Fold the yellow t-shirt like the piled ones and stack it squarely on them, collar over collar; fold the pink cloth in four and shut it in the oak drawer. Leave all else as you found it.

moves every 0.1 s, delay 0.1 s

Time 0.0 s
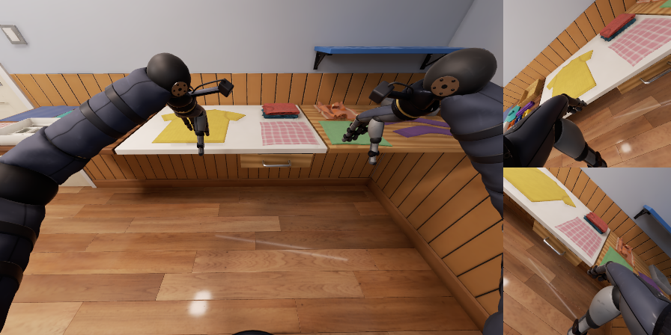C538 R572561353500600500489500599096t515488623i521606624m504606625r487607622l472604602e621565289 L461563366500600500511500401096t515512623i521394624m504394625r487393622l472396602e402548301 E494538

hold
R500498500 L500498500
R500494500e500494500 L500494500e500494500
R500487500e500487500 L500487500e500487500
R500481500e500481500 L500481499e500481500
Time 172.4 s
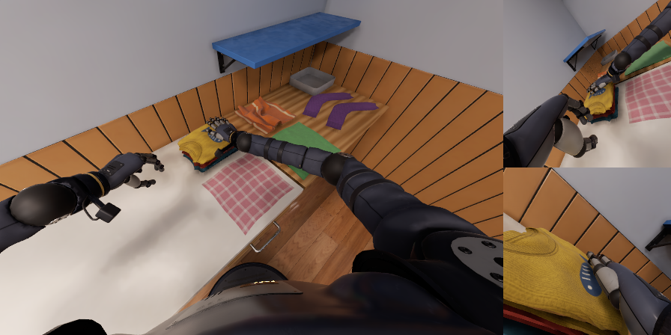C553 R462637394471588537446453569029t555604575i527643597m505653603r482645597l460623585e560593322 L426604322513592537468539414027t515474624i523432625m506432625r490460566l478461559e361560222 E489553

R505480492497505498500e507491504
R508481488496507497500m500501500
R511480484496507498500
R514482481496507498500
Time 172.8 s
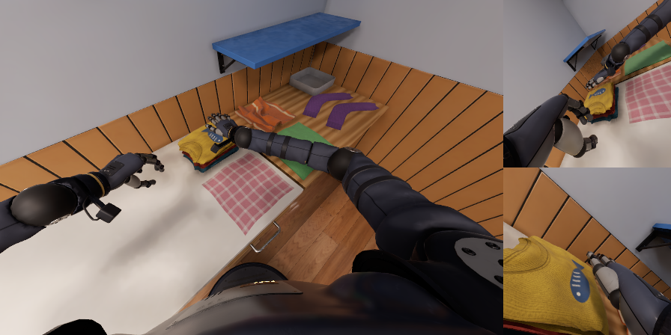C553 R466629389477591535451458576030t555604575i527643597m505654601r482645597l460623585e564590323 L426605322513592537468539414027t515474624i523432625m506432625r490460566l478461559e361560222 E489553

R516483479496507497500
R516484478496507497500
R515485478496506497500e512494501
R515487479495507497500e510493502
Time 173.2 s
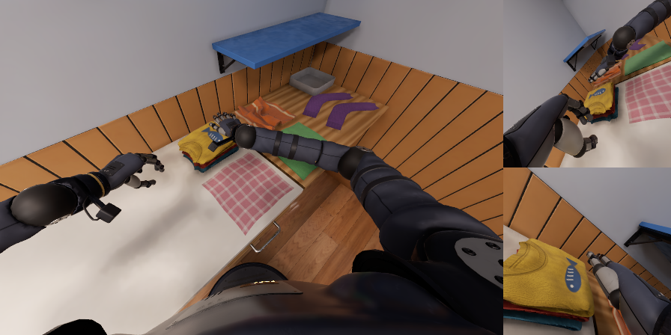C553 R473621379484593532458464583030t555604575i527643597m505654602r482645597l460623585e570589322 L426605322513592537468539414027t515474624i523432625m506432625r490460566l478461559e360560222 E489553

R514488480494507497500
R513489481493507497500
R512490482493507498500
R512490483494506498500
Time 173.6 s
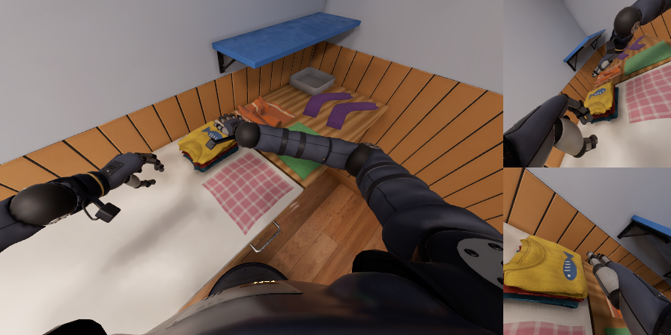C553 R479617371490596525466473590030t555604575i527643597m505654602r482645597l460623585e572587323 L426604322513592537468539414027t515474624i523432625m506432625r490460566l478461559e360560222 E489553

R512491483494506497500
R511493484494506497500
R510495486495505498500
R509496488496504498500
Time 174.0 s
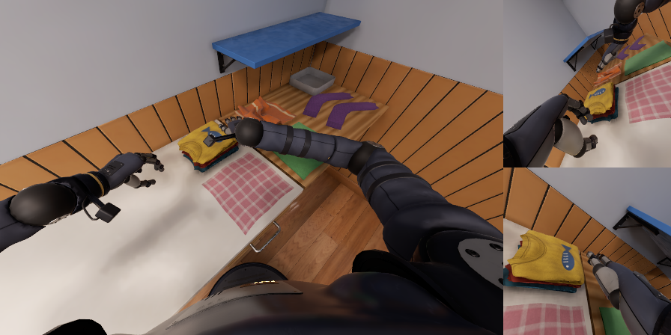C553 R484613364495598518473481594030t555604575i527643597m505654602r482645597l460623585e573586323 L426604322513592537468539414027t515474624i523432625m506432625r490460566l478461559e361560222 E489553

R507497490496503499500
R504498494498502499500
R502499498499501499500e500496501
Re500495502
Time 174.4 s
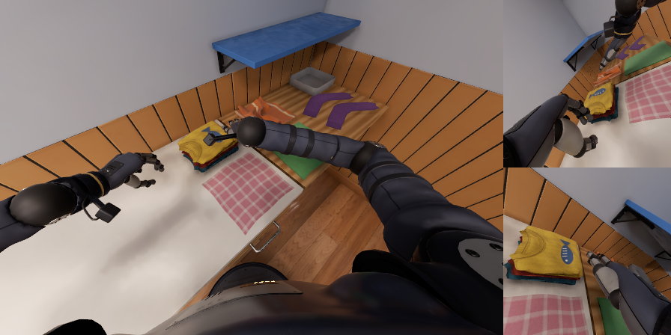C553 R486613361497599515476485596030t555604575i527643597m505654602r482645597l460623585e573585323 L426604322513592537468539414027t515474624i523432625m506432625r490460566l478461559e360560222 E489553

hold
hold
hold
Rt511493504i499495505m500497502r501498502
Rt523468520i499488512m501487511r501475518l501492507
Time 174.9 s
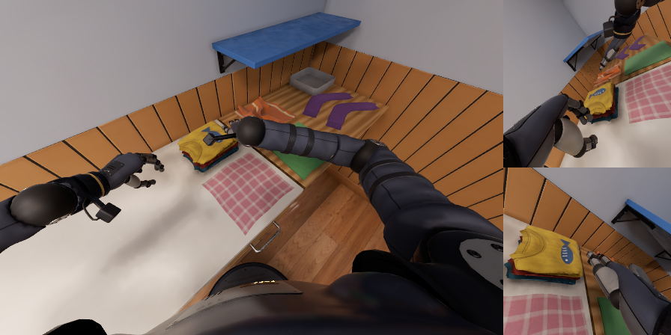C553 R486613361497599515476485596030t558602575i527642598m505653603r482645598l460623585e573584323 L426604322513592537468539414027t515474624i523432625m506432625r490460566l478461559e360560222 E489553

Rt514438538i498473522m501470519r504430520l506460519
Rt479415545i498473520m502465519r507404486l515426502
Rt442414530m501468512r507425452l517429469
Rt450443512i499486507m501481504r504466452l505458459
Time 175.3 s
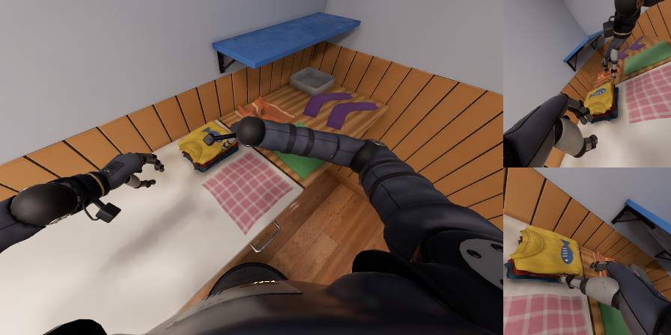C553 R486613361497599515476485596082t550517624i524614621m506615624r489546592l472549590e573584323 L426604322513592537468539414027t515474624i523432625m506432625r490460566l478461559e361560222 E489553

Rt467470499m500491501l506490471
Rt487490497r500500493l504500493
Rr500500497l502500496
Rl501500498 B500500503
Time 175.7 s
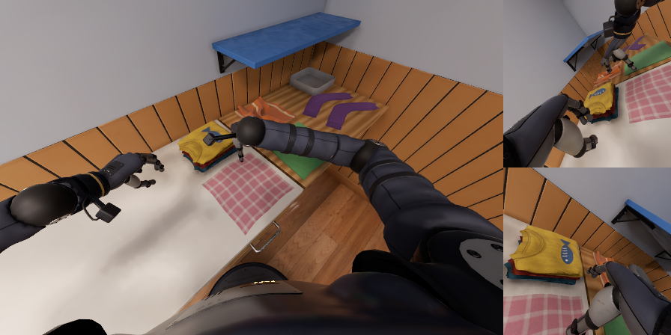C553 R486613361497599515476485596096t516489623i524606624m506606625r490540567l478539562e573584323 L426604322513592537468539414027t515474624i523432625m506432625r490460566l478461559e361560222 E489553

Rt499499500r500500499 B500500509
B500500516
B500500522
R498500499 L499500499 B500500528
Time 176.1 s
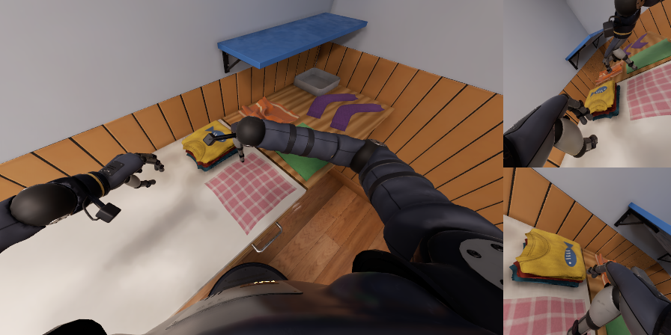C553 R486613361497599515476485596096t515487623i524606624m506606625r490540566l478539560e573584323 L426604322513592537468539414027t515474624i523432625m506432625r490460566l478461559e360560222 E489553

B500500534
B500500540
B499500546
B499500551
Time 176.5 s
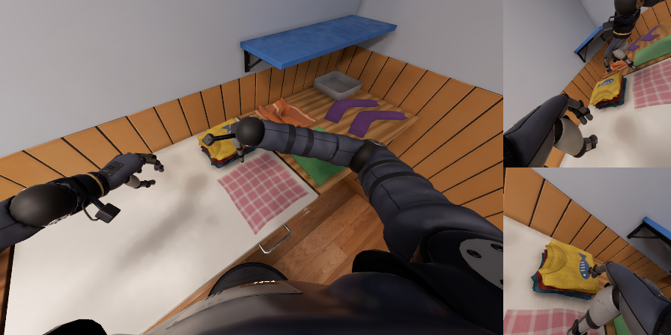C553 R486613361497599515476485596096t515488623i524606624m506606625r490540566l478539560e573584323 L426604322513592537468539414027t515474624i523432625m506432625r490460566l478461559e360560222 E489553

B500500556
L499500499 B500500561
B499500565
R499500500 B499500569
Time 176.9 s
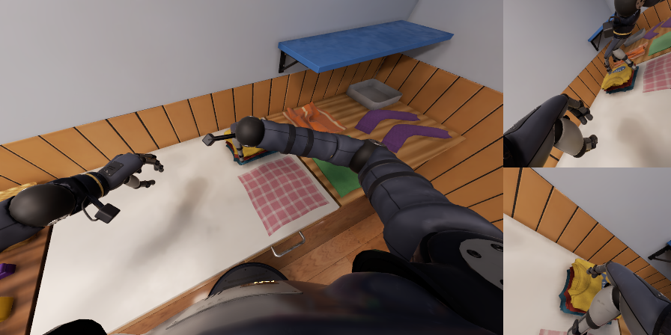C553 R486613361497599515476485596096t515488623i524606624m506606625r490540566l478539560e573584323 L425605322513592537468539414027t515474624i523432625m506432625r490460566l478461559e361560221 E489553

B499500573
L500500499500499500500 B499500577
B499500579
B499500582
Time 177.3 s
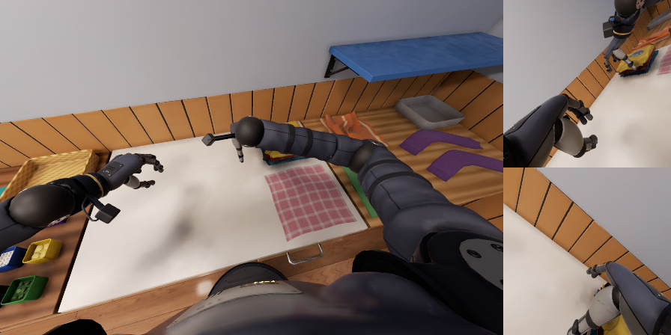C553 R485613361497599515476485596096t515488623i524606624m506606625r490540566l478539560e573584324 L425605322513592537469539413027t515474624i523432625m506432625r490460566l478461559e361560221 E489553

L500499500 B499500583
B499500585
B500500586
B500500587
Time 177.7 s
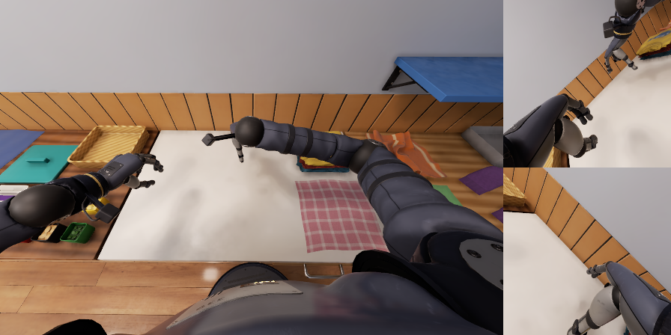C553 R485613361497599515476485596096t515488623i524606624m506606625r490540566l478539560e573584324 L425604322513592537469539413027t515474624i523432625m506432625r490460566l478461559e360560222 E489553

B499500587
B499501587
R500499499 B499501586
L500500499 B499501584
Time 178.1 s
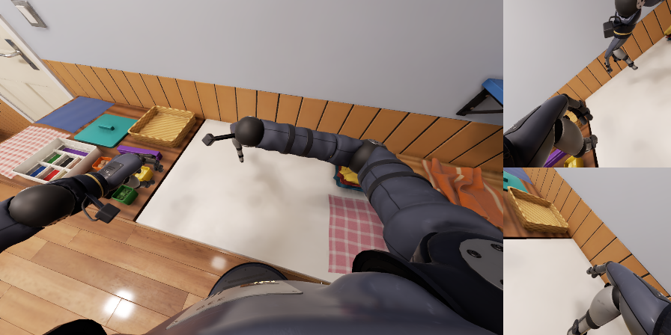C553 R485613361497599515476485596096t515488623i524606624m506606625r490540566l478539560e573584324 L425604322513592537469539413027t515474624i523432625m506432625r490460566l478461559e361560222 E489553

B499501582
B499501580
B499501577
B499501574
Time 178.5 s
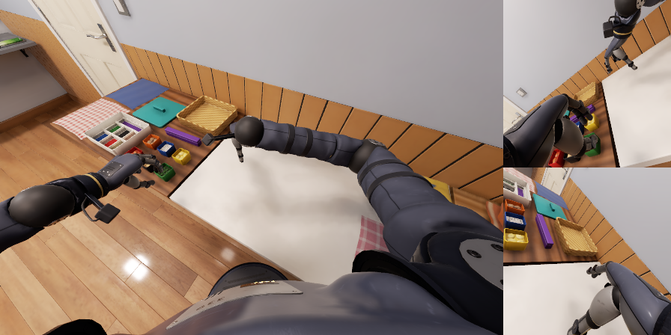C553 R485613361497599515476485596096t515488623i524606624m506606625r490540566l478539560e573584324 L425605322513592537469539413027t515474624i523432625m506432625r490460566l478461559e361560221 E489553

B499501571
R501500500 B499501566
B499501562
L501500500 B499501557
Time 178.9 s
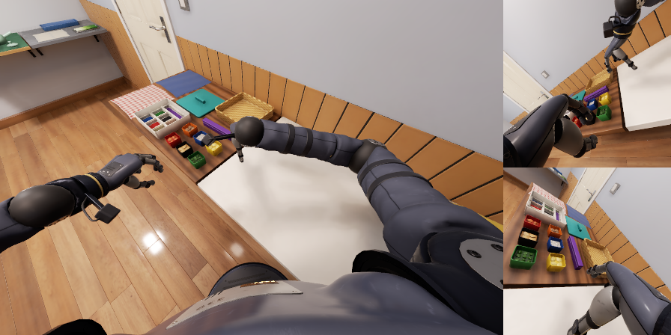C553 R485613361497599515476485596096t515488623i524606624m506606625r490540566l478539560e573584324 L425605322513592537469539413027t515474624i523432625m506432625r490460566l478461559e361560221 E489553

B499501552
R501500500 B499501547
B499501541
L501499501 B499501535
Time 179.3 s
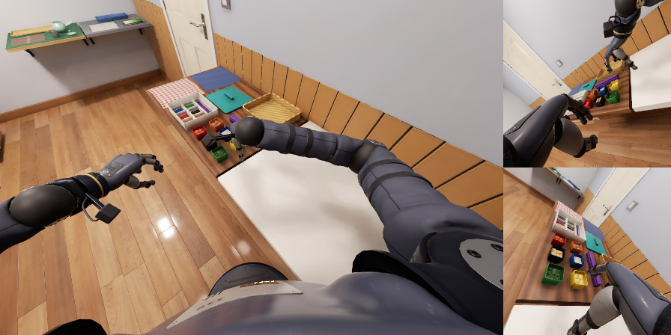C553 R485613361497599515476485596096t515488623i524606624m506606625r490540566l478539560e573584324 L425605322513592537469539413027t515474624i523432625m506432625r490460566l478461559e361560222 E489553

B500501529
R501500500 B500501524
B499501517
R502500500 L501500500500501500500 B499501510
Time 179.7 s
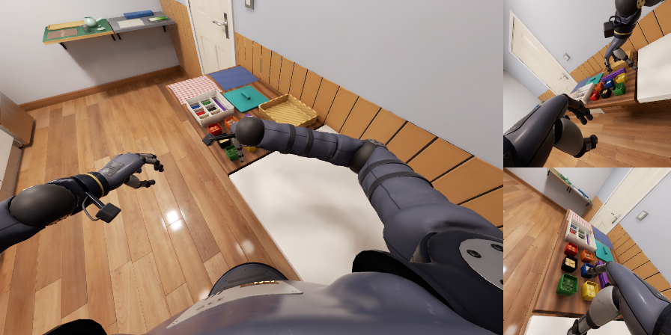C553 R486613361497599515476485596096t515488623i524606624m506606625r490540566l478539560e573584323 L426604322513592537469539413027t515474624i523432625m506432625r490460566l478461559e361560222 E489553

hold
L501500500 B493501501
B482501499
B470501504
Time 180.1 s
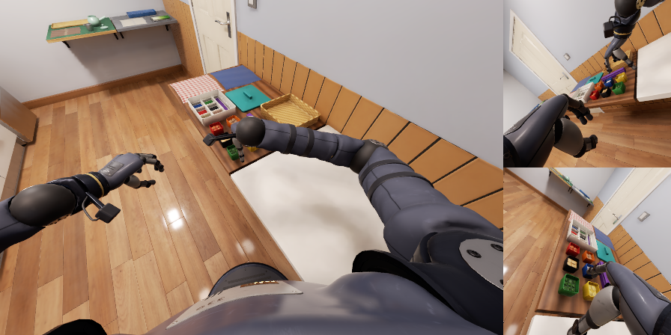C553 R486613360497599514476486596096t515488623i524606624m506606625r490540566l478539560e574584322 L426605322514592536468539413027t515474624i523432625m506432625r490460566l478461559e361560220 E489553

B459500510
B450500512
B442499511
B437499510
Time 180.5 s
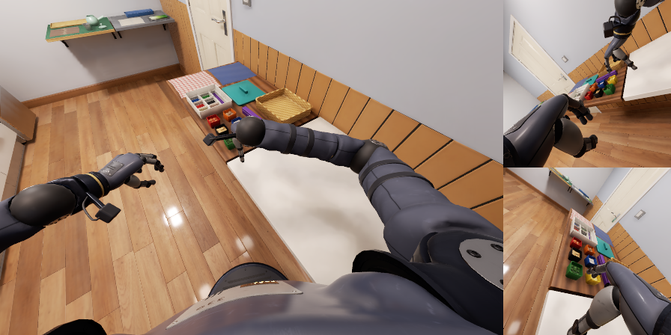C553 R486613361497599515476485596096t515488623i524606624m506606625r490540566l478539560e574584323 L426605322514592537468539414027t515474624i523432625m506432625r490460566l478461559e361560222 E489553

B434499508
B434499506
B437498506
B442498506
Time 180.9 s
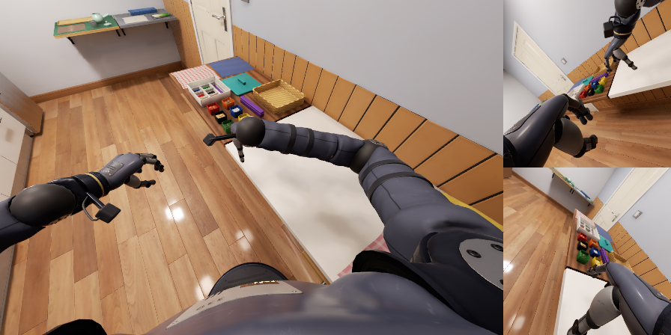C553 R486613361497599515476485596096t515488623i524606624m506606625r490540566l478539560e573585324 L426604322513592537468539414027t515474624i523432625m506432625r490460566l478461559e360560223 E489553

B448498504
B457498501
B468498500
B481498499
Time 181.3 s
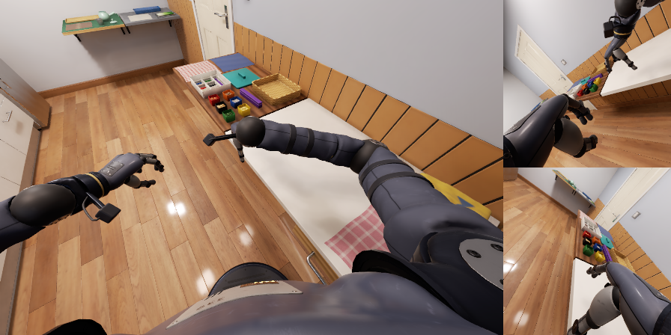C553 R486612361497599515476485596096t515488623i524606624m506606625r490540566l478539560e573585325 L426604323513592537468540414027t515474624i523432625m506432625r490460566l478461559e360560223 E489553

B492498497
B499498492
B501498485
B501498477
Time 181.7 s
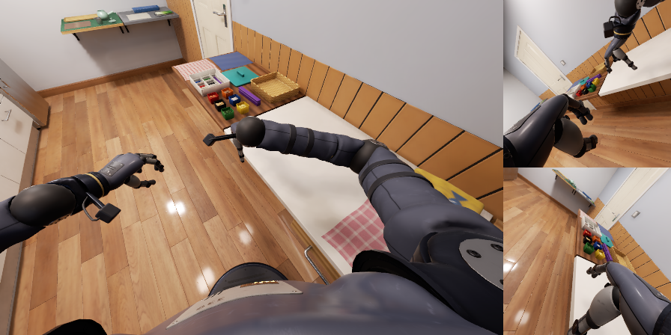C553 R486613361497599515476485596096t515488623i524606624m506606625r490540566l478539560e574584323 L426605322514592537468539414027t515474624i523432625m506432625r490460566l478461559e361560222 E489553

L502499499 B500498469
B500498461
R501500500 L501500501 B500498453
B500498446
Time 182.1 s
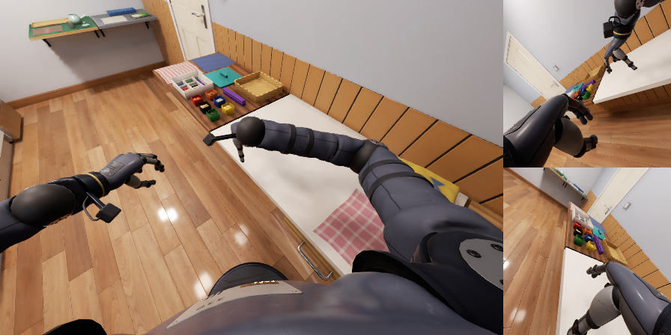C553 R486613361497599515476485596096t515488623i524606624m506606625r490540566l478539560e573584324 L426604322514592537468539414027t515474624i523432625m506432625r490460566l478461559e361561222 E489553

B500498440
R501500500 B500498434
L501499500 B500498429
R501500500 B500498425
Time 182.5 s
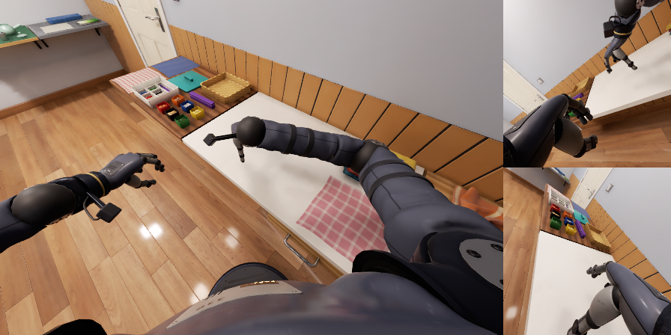C553 R486613361497599515476485596096t515488623i524606624m506606625r490540566l478539560e574584323 L426604323514592537468539414027t515474624i523432625m506432625r490460566l478461559e361561222 E489553

B500498421
B499498419
R501499500 B499498417
B499498416
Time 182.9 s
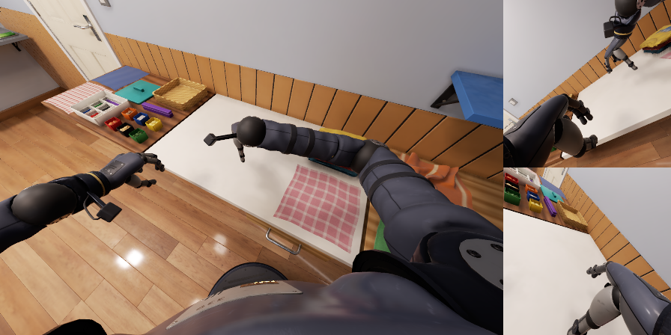C553 R486613361497599515476485596096t515488623i524606624m506606625r490540566l478539560e574584323 L426604323514592537468539414027t515474624i523432625m506432625r490460566l478461559e361561222 E489553

B499498416
B499498417
B499498419
B499498422
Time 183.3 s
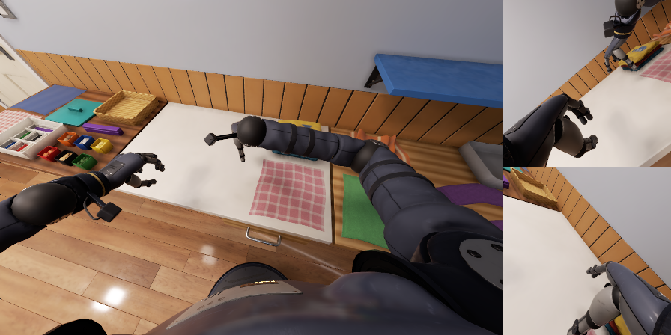C553 R486613361497599515476485596096t515488623i524606624m506606625r490540566l478539560e574584323 L426604323513592537468539414027t515474624i523432625m506432625r490460566l478461559e361561222 E489553

B498498427
B498498431
B498497436
B498497442
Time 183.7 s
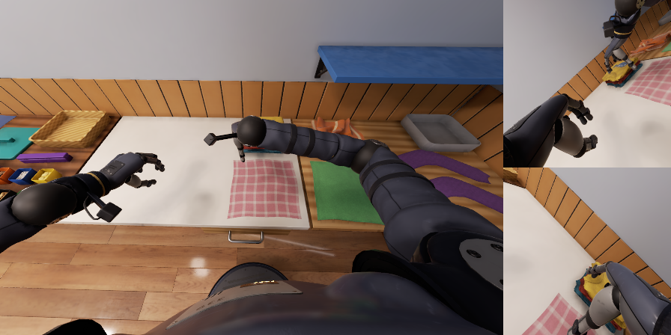C553 R486613361497599515476485596096t515488623i524606624m506606625r490540566l478539560e574584323 L426604323513592537468539414027t515474624i523432625m506432625r490460566l478461559e360561223 E489553

R499500500 B498497449
R499500499 B498497456
L499500499 B499497464
B499497473
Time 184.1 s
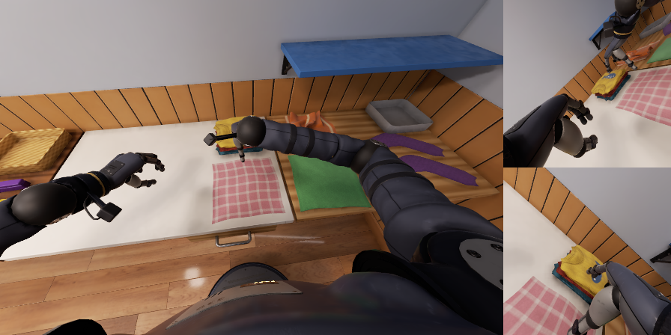C553 R486613361497599515476485596096t515488623i524606624m506606625r490540566l478539560e573584323 L426604322513592537468539414027t515474624i523432625m506432625r490460566l478461559e360561222 E489553

R499500500 B499497482
B499497490
L499500499
R499500500 L499500499
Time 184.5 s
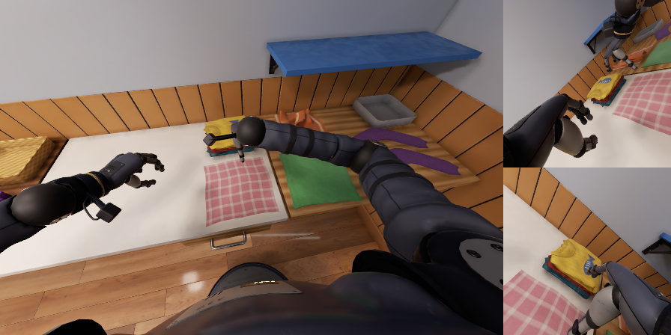C553 R486613361497599515476485596096t515488623i524606624m506606625r490540566l478539560e573585323 L426604322513592537468539414027t515474624i523432625m506432625r490460566l478461559e360561222 E489553

hold
hold
hold
B500500500 E507500
E525500
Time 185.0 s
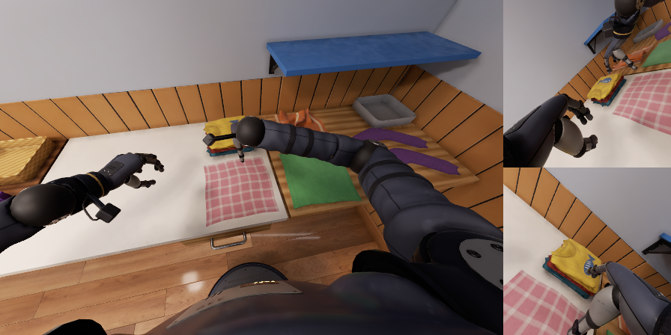C553 R486613361497599515476485596096t515488623i524606624m506606625r490540566l478539560e573585323 L426604322513592537468539414027t515474624i523432625m506432625r490460566l478461559e360560222 E489553

E544500
E548500
hold
hold
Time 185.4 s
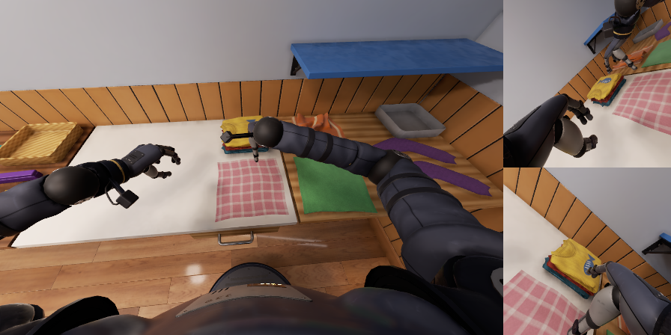C553 R506613361499599515491485598096t515488623i524606624m506606625r490540566l478539560e586585310 L441604333519592534455539420027t515474624i523432625m506432625r490460566l478461559e360560244 E498553

hold
hold
hold
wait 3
R502500500 L502500501 B500500502
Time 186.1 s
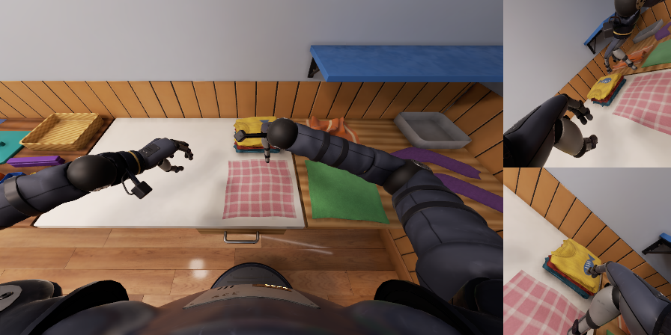C553 R511613361500599515495485599096t515488623i524606624m506606625r490540566l478539560e589585307 L444604335520592533452539422027t515474624i523432625m506432625r490460566l478461559e361560249 E500553

R503500499500501500500 L503500501500501500500 B500500506
R504500499 L503500502 B500500510
R505500499500501500500 L503500502500501500500 B500500513
R507500499500501500500 L505500502500501500500 B500500515
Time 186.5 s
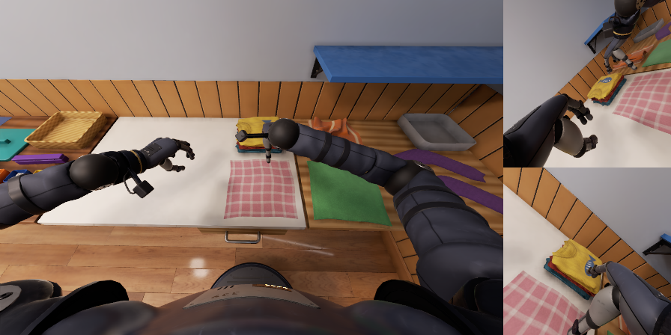C553 R513613361500599515496485599096t515488623i524606624m506606625r490540566l478539560e590585306 L446605336521592533451539422027t515474624i523432625m506432625r490460566l478461559e361562251 E500553

R510500499500502500500 L508500503500502500500 B500500518
R513500499500503500500 L511500505500503500500 B500500520
R515500498500503500500 L513500506500503500500 B500500522
R517500497500503500500 L514500506500503500500 B500500522
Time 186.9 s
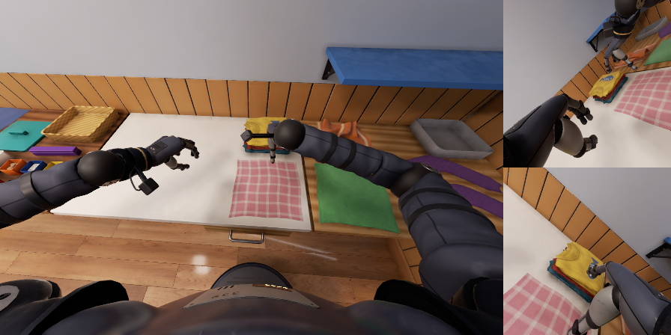C553 R518613360500599515500485599096t515488623i524606624m506606625r490540566l478539560e594585304 L450605337522592532448539424027t515474624i523432625m506432625r490460566l478461559e363566255 E500553

R519500497500504500500 L515499506500504500500 B500500522
R519500496500504500500 L516499506500504500500 B500500522
R519500496500504500500 L517500506500504500500 B501500522
R519500496500504500500 L516500505500504500500 B501500520
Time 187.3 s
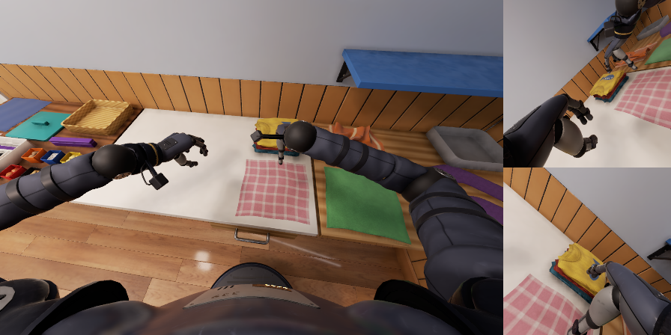C553 R526613359501599515505485599096t515488623i524606624m506606625r490540566l478539560e600585301 L457604340524592531444539427027t515474624i523432625m506432625r490460566l478461559e365571262 E500553

R518500496500504500500e512495493 L516500505500504500500 B500500518
R517500496499504500500 L515500505500504500500 B500500515
R516499496500504500500 L514499503500503500500 B500500512
R514500496500503500500 L512499503500503500500 B500500509
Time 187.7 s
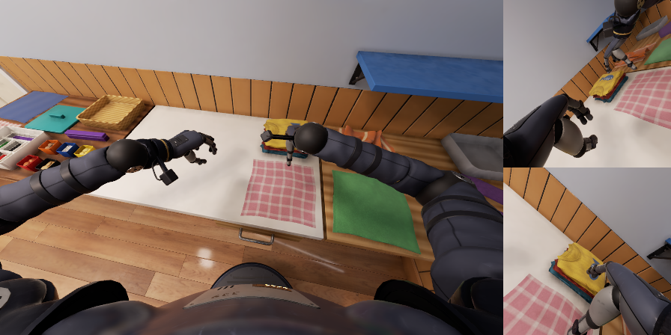C553 R533613357502599515511485598096t515488623i524606624m506606625r490540566l478539560e605583297 L463604342525592529440539430027t515474624i523432625m506432625r490460566l478461559e369575268 E500553

R512500497500502499500 L510500503 B500500506
R509500498500502500500 L509500503501502500500
R508500498500502500500 L507500502
R506500498 L505500501500501500500
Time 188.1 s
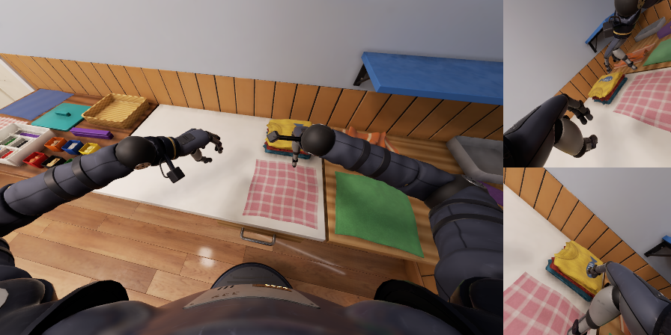C553 R538613356503599515514485598096t515488623i524606624m506606625r490540566l478539560e608583295 L467604343526592529438539432027t515474624i523432625m506432625r490460566l478461559e371577272 E500553

L503500500
hold
R501500500
L500500500
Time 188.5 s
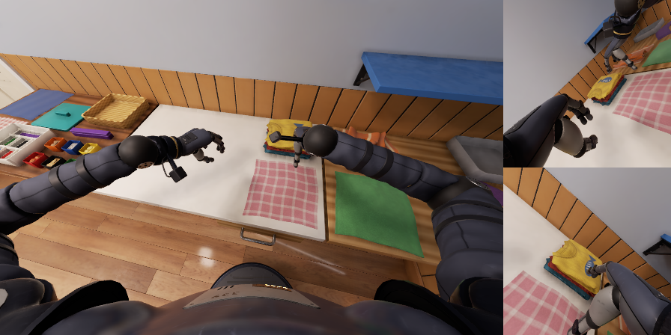C553 R538613356503599515514485598096t515488623i524606624m506606625r490540566l478539560e608583294 L468604343526592529437539432027t515474624i523432625m506432625r490460566l478461559e371577272 E500553

hold
R499500500 L500500500
hold
R501500500t500501500i500497501 L501500499t500502500i500498500m500498500
